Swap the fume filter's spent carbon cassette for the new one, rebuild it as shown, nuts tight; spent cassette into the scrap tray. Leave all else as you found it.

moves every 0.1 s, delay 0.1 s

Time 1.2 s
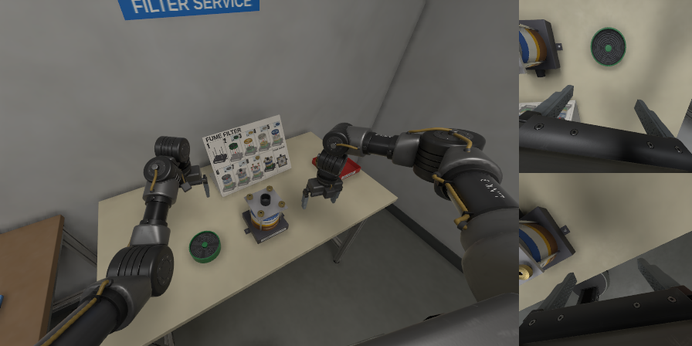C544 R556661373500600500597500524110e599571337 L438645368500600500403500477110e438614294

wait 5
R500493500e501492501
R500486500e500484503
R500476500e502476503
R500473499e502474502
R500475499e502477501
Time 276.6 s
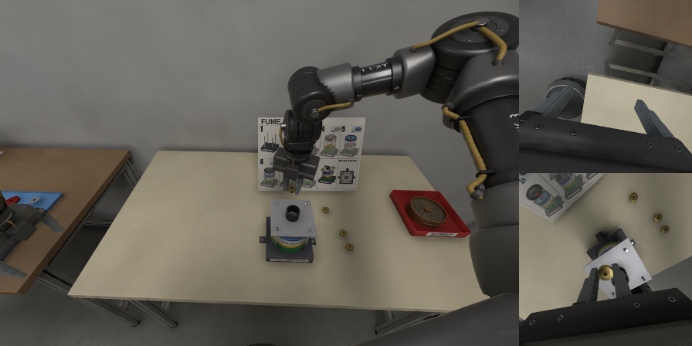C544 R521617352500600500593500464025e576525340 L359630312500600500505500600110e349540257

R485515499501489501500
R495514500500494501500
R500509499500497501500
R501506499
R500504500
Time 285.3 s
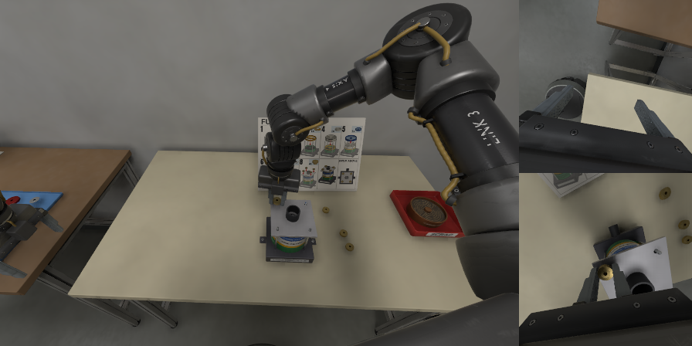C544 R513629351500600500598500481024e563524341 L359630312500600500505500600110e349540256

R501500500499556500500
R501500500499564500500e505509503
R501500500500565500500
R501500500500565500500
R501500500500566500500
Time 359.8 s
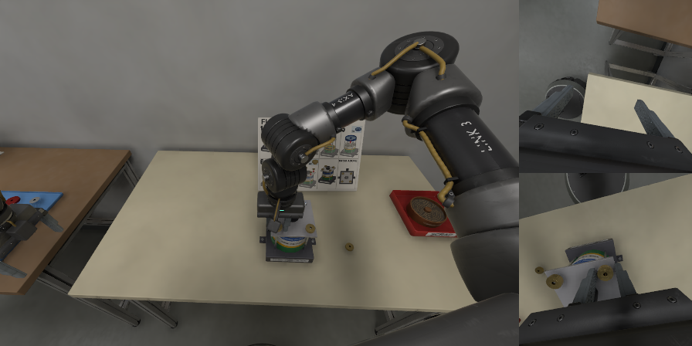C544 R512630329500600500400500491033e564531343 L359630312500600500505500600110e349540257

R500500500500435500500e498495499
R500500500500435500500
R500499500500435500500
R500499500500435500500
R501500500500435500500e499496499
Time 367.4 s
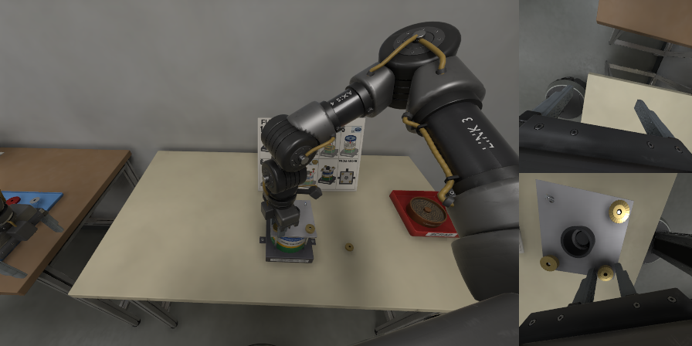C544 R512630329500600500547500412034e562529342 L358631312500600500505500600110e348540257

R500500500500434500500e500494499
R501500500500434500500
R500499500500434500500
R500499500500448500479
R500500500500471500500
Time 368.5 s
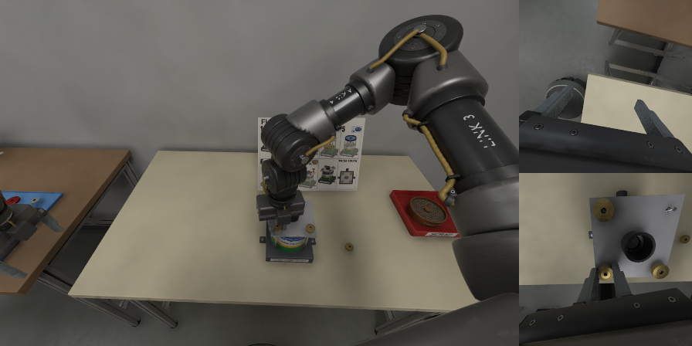C544 R512630329500600500599500516025e562527342 L359631312500600500505500600110e348540257

R500500500500556500500
R500500500500564500500e502503501
R500500500500566500500
R500500500500565500500
R500500500500565500500e502503501
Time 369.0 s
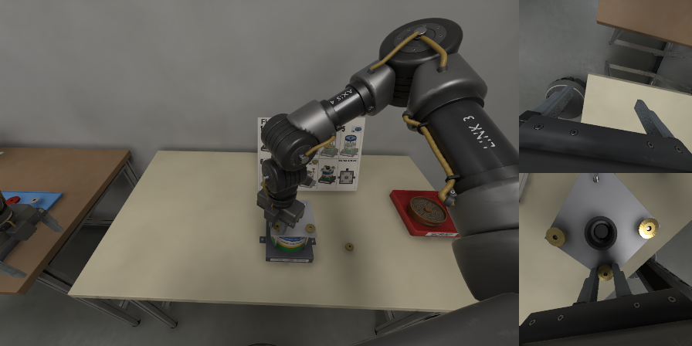C544 R512630329500600500570500429025e562528342 L359630312500600500505500600110e348540257

R500500500500566500500
R500500500500565500500
R500500500500565500500e502504501
R500500500500565500500
R500500500500566500500
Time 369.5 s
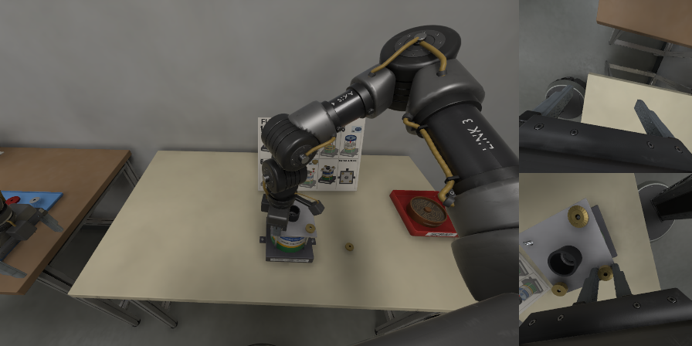C544 R512630329500600500469500405025e563530343 L359630312500600500505500600110e348540257

R500500500500566500500e501503501
R500500500500566500500
R500500500500566500500
R500500500500566500500e501504501
R500500500500566500500
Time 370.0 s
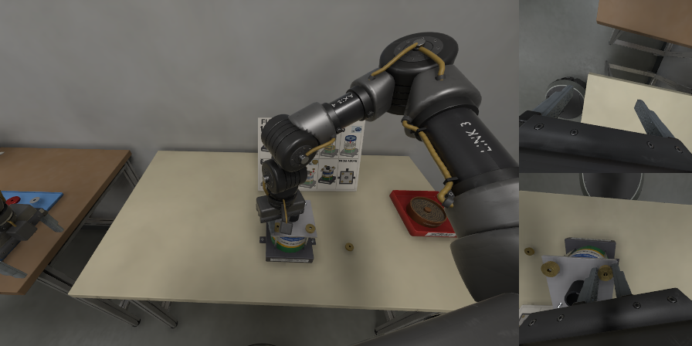C544 R512630329500600500401500485025e564532343 L359631312500600500505500600110e349540257

R500500500500565500500
R500500500500566500500e500502500
R500500500500565500500
R500500500500565500500
R501500500500565500500
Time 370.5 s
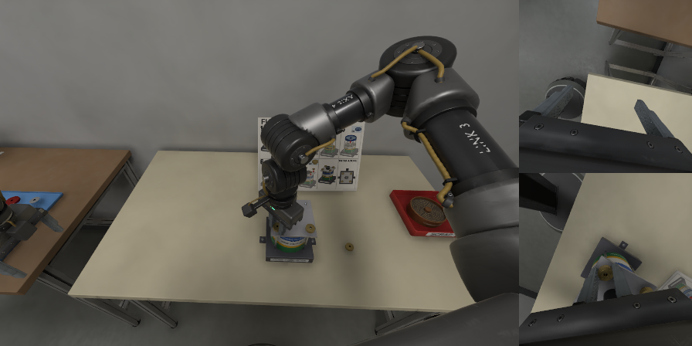C544 R512630329500600500442500581025e564533343 L359630312500600500505500600110e349540257

R501500500500566500500e502503501
R501500500500565500500
R501500500500565500500
R501500500500565500500e503503501
R501500500500553500500
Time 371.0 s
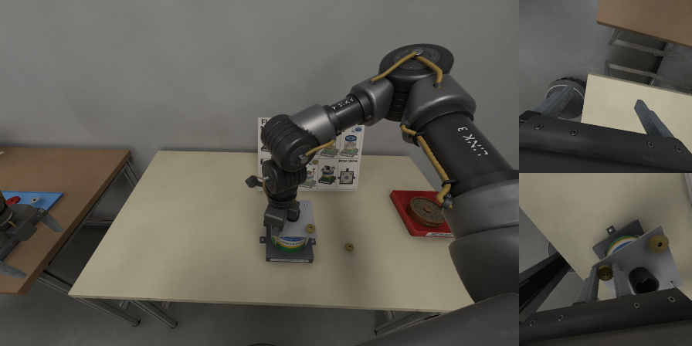C544 R512630329500600500546500589025e565536344 L359631312500600500505500600110e349540257

R501500500500529500500
hold
hold
hold
R500500500500500500510
R500500500500500500508
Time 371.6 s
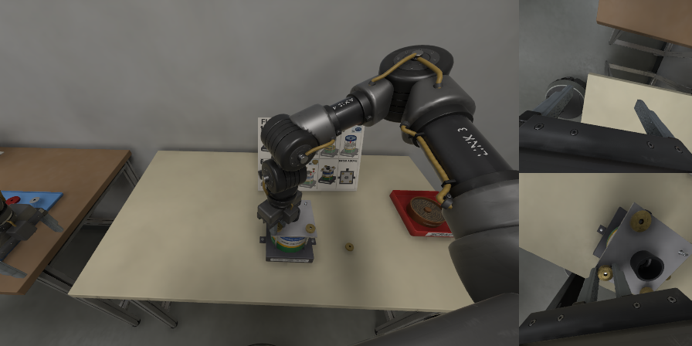C544 R512630329500600500575500566025e565536344 L359630312500600500505500600110e349540257

hold
hold
R500500499500487500500
R500500499500464500500
R500500500500444500500e501496500
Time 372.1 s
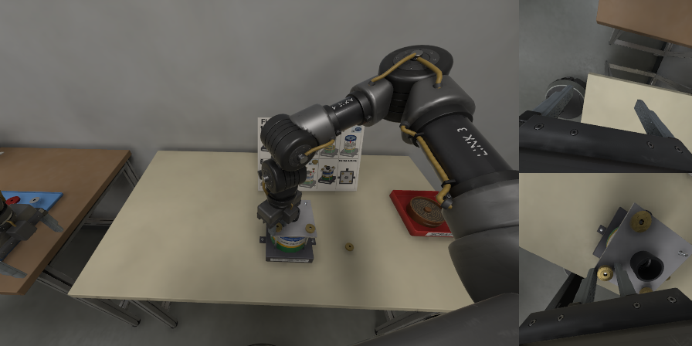C544 R512630329500600500572500570033e565536344 L359630312500600500505500600110e348540257

R501500500500436500500
R500500500500434500500e498494499
R500500500500434500500
R500499500500434500500
R500500500500435500500e499495499
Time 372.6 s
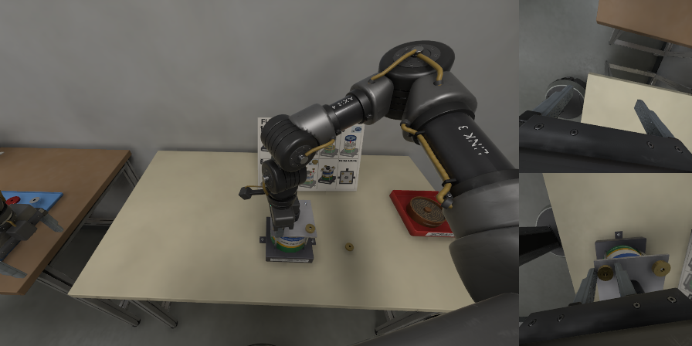C544 R512630329500600500478500598033e565535344 L359630312500600500505500600110e348540257

R500500500500435500500
R500500500500435500500
R500499500500435500500
R500500500500435501500e499495499
R501500500500435501500
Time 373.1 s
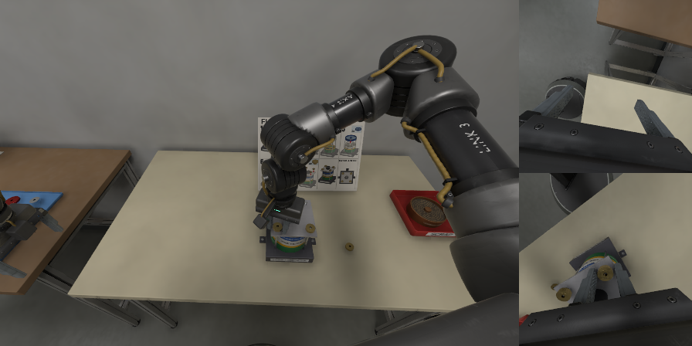C544 R512630329500600500403500525033e564533343 L359630312500600500505500600110e349540257

R501500500500435500500
R500500500500435500500
R500500500500434500500e499495499
R500500500500435501500
R500500499500435501500
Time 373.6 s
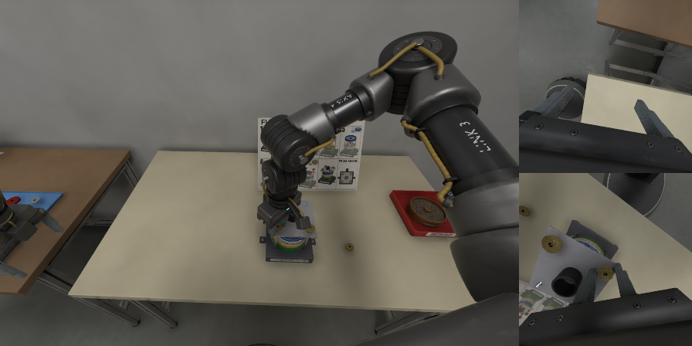C544 R512630329500600500434500425033e563531343 L359631312500600500505500600110e348540257

R500499500500435500500e498494499
R501499500501435500500
R500499500500435500500
R500500499500434500500e498496499
R500500500500434500500
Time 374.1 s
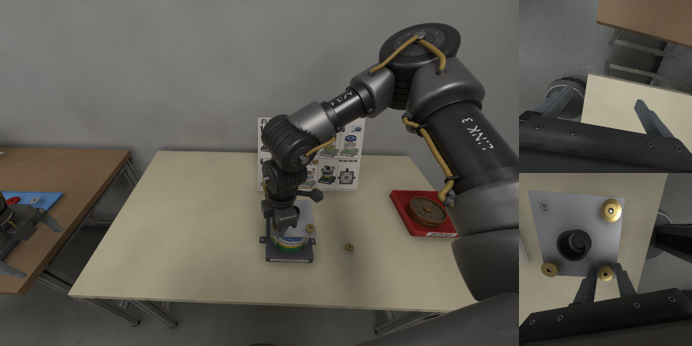C544 R512630329500600500537500407033e563529343 L359631312500600500505500600110e349540257

R500500500500435500500
R500500500500435500500e497494498
R500500500500434500500
R500500500500448500480
R500500499500471500500
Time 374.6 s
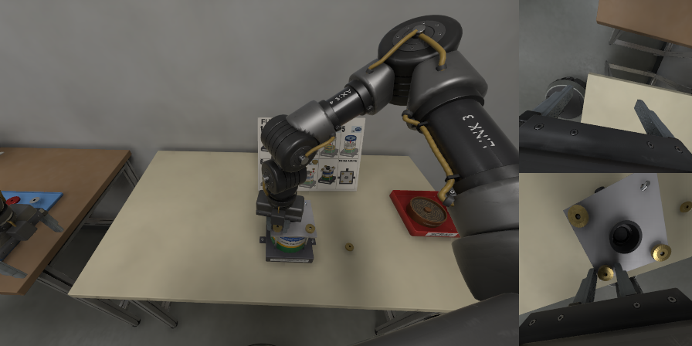C544 R512630329500600500600500491033e561526342 L359630312500600500505500600110e348540257

R501500500500491500500
hold
R500500500500513500500
R500500500500537500500
R500500500500556500500e502503501
